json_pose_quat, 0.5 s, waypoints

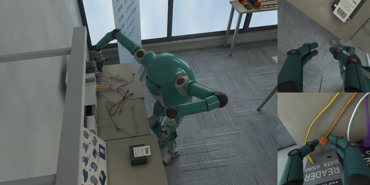R 203 -742 785, 4 5 -100, 72 69 6, 26, tips 0 -22 145, 12 20 146, -12 21 147. L 361 404 986, 1 -5 -100, 1 -100 5, 30, tips 0 24 145, 12 -23 146, -12 -23 146. Base. Camera 1071 1097 2312, -42 -59 -69, -79 62 -5
{"right": {"position": [0.203, -0.742, 0.785], "rotation": [0.010, 0.390, 0.920, 0.030], "gripper": 0.026, "thumb": [0.000, -0.022, 0.145], "index": [0.012, 0.020, 0.146], "middle": [-0.012, 0.021, 0.147]}, "left": {"position": [0.361, 0.404, 0.986], "rotation": [0.025, 1.000, 0.003, 0.003], "gripper": 0.030, "thumb": [0.000, 0.024, 0.145], "index": [0.012, -0.023, 0.146], "middle": [-0.012, -0.023, 0.146]}, "base": [0.000, 0.000, 0.000]}

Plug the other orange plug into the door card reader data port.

{"right": {"position": [0.207, -0.742, 0.774], "rotation": [0.022, 0.477, 0.878, 0.042], "gripper": 0.025, "thumb": [0.000, -0.021, 0.145], "index": [0.012, 0.021, 0.146], "middle": [-0.012, 0.022, 0.146]}, "left": {"position": [0.361, 0.405, 0.986], "middle": [-0.012, -0.024, 0.146]}}
